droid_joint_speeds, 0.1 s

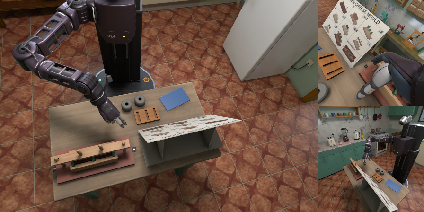R joints 90 36 -86 101 -101 57 -142, 527 -7 157, -12 17 -98, 83 56 0, 81, tips 13 -10 103, 19 89 104, 5 89 105, -8 34 56, -18 33 50. Torso joints 517. Base. Camera 904 51 986, -45 13 -88, 9 99 11

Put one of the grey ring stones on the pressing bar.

[-0.39, -0.02, 0.02, 0.32, 0.07, -0.36, -0.02, 0.00, 0.000, 0.000, 0.000, 0.000, 0.000, 0.000, 0.000, 0.000, 0.000, 0.000, 0.000, 0.000, 0.000, 0.000, 0.000, 0.000, 0.000, 0.000, 0.00]
